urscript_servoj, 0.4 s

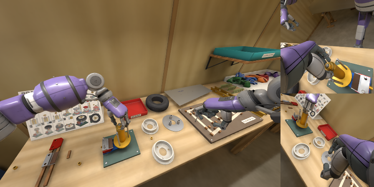R joints 92 84 -63 122 98 -61 -9, 420 -264 1067, 0 1 -100, 70 71 0, 20, tips 17 23 106, 17 71 107, 6 43 74, -10 40 66. L joints 100 44 -79 93 116 -78 -68, 456 109 1003, 0 1 -100, 39 92 1, 30, tips 15 -24 125, 24 -69 125, 6 -70 126, -10 -40 66. Torso joints 464. Base. Head 1 33. Camera 161 1 1372, 84 2 -54, 2 -100 0
servoj([1.6081, 1.4665, -1.0965, 2.1295, 1.7052, -1.0579, -0.1489]) # right
rq_move(203) # right
set_thumb([0.017, 0.023, 0.106]) # right
set_index([0.017, 0.071, 0.107]) # right
set_middle([0.006, 0.043, 0.074]) # right
set_ring([-0.010, 0.040, 0.066]) # right
servoj([1.7515, 0.7756, -1.3811, 1.6180, 2.0177, -1.3655, -1.1875]) # left
rq_move(175) # left
set_thumb([0.015, -0.024, 0.125]) # left
set_index([0.024, -0.069, 0.125]) # left
set_middle([0.006, -0.070, 0.126]) # left
set_ring([-0.010, -0.040, 0.066]) # left
set_torso([0.464])
set_base([0.000, 0.000, 0.0000])
set_head([0.0198, 0.5730])

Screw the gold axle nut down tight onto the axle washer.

servoj([1.6087, 1.4662, -1.0960, 2.1300, 1.7044, -1.0591, -0.1477]) # right
rq_move(202) # right
set_index([0.016, 0.071, 0.107]) # right
set_ring([-0.010, 0.040, 0.065]) # right
servoj([1.7872, 0.9942, -1.4733, 2.0028, 1.5830, -0.9351, -0.1834]) # left
rq_move(176) # left
set_ring([-0.010, -0.041, 0.065]) # left
set_base([0.000, 0.000, -0.0003])
set_head([0.0220, 0.5703])
